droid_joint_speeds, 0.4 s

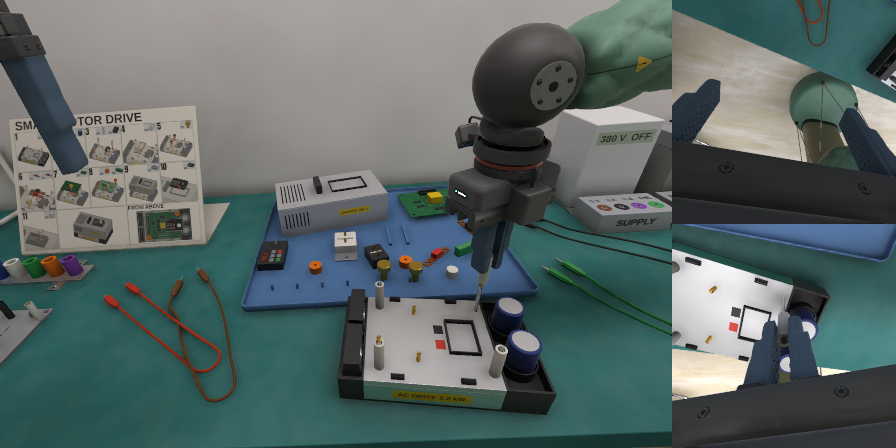R joints 121 30 -103 121 -66 80 -108, 572 9 983, 0 0 -100, 23 -97 0, 10. L joints 2 123 22 116 130 -95 33, 532 445 1183, 0 0 -100, 0 -100 0, 110. Torso joints 475. Camera 278 228 1251, 84 -10 -53, -16 -98 -7

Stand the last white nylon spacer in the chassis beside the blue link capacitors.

[-0.05, -0.01, -0.03, 0.03, -0.07, -0.04, 0.03, 1.00, 0.00, 0.00, 0.00, 0.00, 0.00, 0.00, 0.00, 0.00, 0.000]
